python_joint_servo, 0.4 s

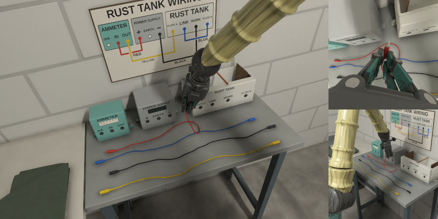R joints 158 -3 10 116 -6 -19 61, 725 -114 967, 39 5 -92, -65 -69 -31, 10. Torso joints 499. Camera 202 278 1503, 67 -37 -64, -56 -82 -11
arm.servo_j([2.760, -0.047, 0.167, 2.031, -0.113, -0.329, 1.061])
arm.gripper.move(0.010)
torso.move(0.499)

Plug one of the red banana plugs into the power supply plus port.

arm.servo_j([2.651, -0.074, 0.280, 1.900, -0.174, -0.456, 0.933])
arm.gripper.move(0.000)
